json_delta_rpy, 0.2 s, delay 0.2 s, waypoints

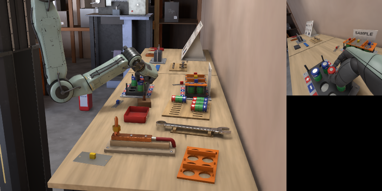R 289 462 69, -47 46 -75, 70 71 0, 12, tips 21 35 148, 22 78 150, 9 54 75, -14 52 67. Base. Camera 916 -1054 513, -36 88 -31, 92 38 0

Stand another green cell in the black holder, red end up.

{"arm": {"position": {"x": -0.8, "y": -0.9, "z": 0.6}, "rotation": {"roll": -0.1, "pitch": 0.0, "yaw": 0.0}, "grip": 0.00, "thumb": {"thumb_x": 2.0, "thumb_y": 14.0, "thumb_z": -4.0}, "index": {"index_x": 1.0, "index_y": -14.0, "index_z": -4.5}, "middle": {"middle_x": 0.0, "middle_y": -0.8, "middle_z": 0.6}, "ring": {"ring_x": 0.0, "ring_y": 0.0, "ring_z": -0.1}}}
